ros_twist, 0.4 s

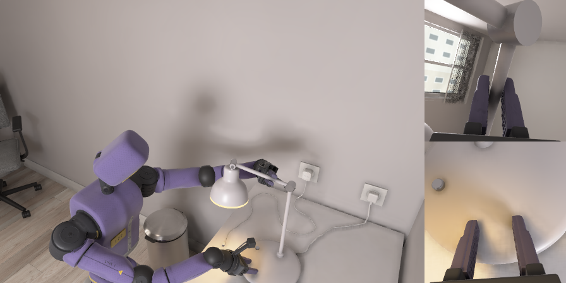R 495 190 36, 45 64 -63, 82 -57 0, 34. L 507 272 360, 49 -76 42, 16 56 81, 12. Camera 765 -493 969, -45 73 -52, 85 52 -1

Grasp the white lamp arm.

right_twist: {linear: {x: 0.003, y: -0.001, z: -0.001}, angular: {x: 0.00, y: 0.00, z: 0.00}}
right_gripper: {position: 0.034}
left_twist: {linear: {x: 0.025, y: 0.009, z: 0.036}, angular: {x: -0.23, y: 0.60, z: 0.00}}
left_gripper: {position: 0.000}
